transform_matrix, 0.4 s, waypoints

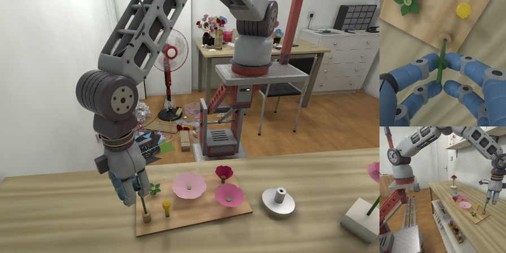R 717 -463 929, 0 0 -100, 81 59 0, 3, tips 18 -10 146, 18 9 146, -18 8 145, -18 -9 146. Base. Camera 1062 -362 1327, -84 9 -54, 12 99 -1
matrix: -0.589 0.808 0.000 0.717 0.808 0.589 0.003 -0.463 0.003 0.002 -1.000 0.929; gripper: 0.003; thumb: 0.018 -0.010 0.146; index: 0.018 0.009 0.146; middle: -0.018 0.008 0.145; ring: -0.018 -0.009 0.146
base: 0.000 0.000 0.000

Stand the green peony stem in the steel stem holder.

matrix: -0.589 0.808 0.000 0.717 0.808 0.589 0.003 -0.463 0.003 0.002 -1.000 0.937; gripper: 0.000; thumb: 0.018 -0.009 0.145; index: 0.018 0.007 0.145; ring: -0.018 -0.008 0.145
